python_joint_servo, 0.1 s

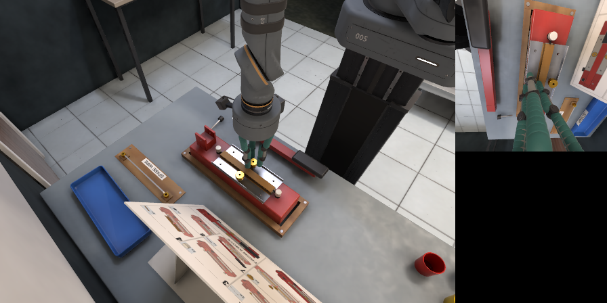R joints -39 82 59 121 82 1 94, 397 -103 86, 0 1 -100, 64 77 1, 21. Torso joints 901. Base. Camera 724 129 665, -42 -42 -80, -68 74 -3
arm.servo_j([-0.677, 1.437, 1.034, 2.117, 1.431, 0.010, 1.643])
arm.gripper.move(0.021)
torso.move(0.901)
base.move(0.000, 0.000, 0.000)

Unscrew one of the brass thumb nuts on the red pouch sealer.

arm.servo_j([-0.669, 1.424, 1.034, 2.117, 1.412, 0.009, 1.624])
arm.gripper.move(0.012)
